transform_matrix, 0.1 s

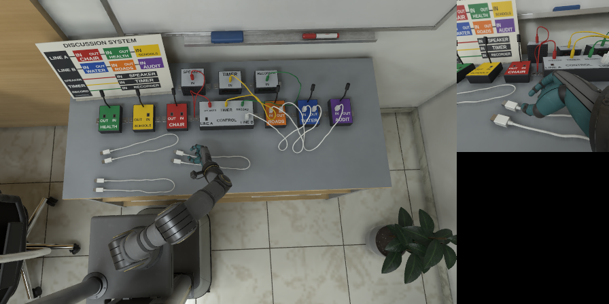R 403 -174 47, 22 71 -67, 96 -30 0, 10, tips 13 23 104, 13 56 105, 5 37 62. Base. Camera 113 -289 1280, 23 -2 -97, -4 -100 2
matrix: 0.200 0.955 0.218 0.403 0.636 -0.295 0.713 -0.174 0.746 -0.004 -0.666 0.047; gripper: 0.010; thumb: 0.013 0.023 0.104; index: 0.013 0.056 0.105; middle: 0.005 0.037 0.062
base: 0.000 0.000 0.000

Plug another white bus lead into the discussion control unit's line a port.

matrix: 0.200 0.955 0.218 0.403 0.636 -0.296 0.713 -0.175 0.745 -0.004 -0.667 0.047; gripper: 0.003; thumb: 0.012 0.020 0.105; index: 0.012 0.059 0.106; middle: 0.005 0.037 0.063
